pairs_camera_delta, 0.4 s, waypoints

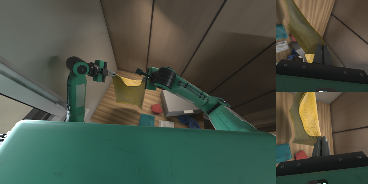R 41 -78 565, -31 -12 94, 15 -99 -7, 2. L -157 -111 583, 52 0 86, 15 -98 -9, 4. Base. Head 3 58. Camera 1702, 0 -53 -85

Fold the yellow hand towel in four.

R: position x=+0 y=+0 z=+0 rotation rx=+0.1 ry=+0.0 rz=-0.1 grip=-2 | L: position x=+0 y=+0 z=+0 rotation rx=+0.0 ry=+0.0 rz=+0.0 grip=+2 | head pan=-0.2 tilt=+0.0
